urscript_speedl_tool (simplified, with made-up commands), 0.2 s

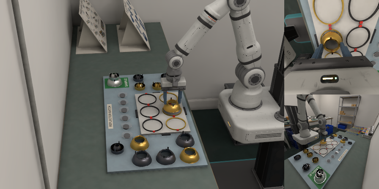R 144 1088 1617, 0 100 0, -99 0 -10, 57. Base. Camera 1166, 0 54 84, 100 0 0

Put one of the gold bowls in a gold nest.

speedl(in_tool([0.000, 0.000, 0.000, 0.00, 0.00, 0.00]), a=5)
rq_move(132)
set_base([0.000, 0.000, 0.00])
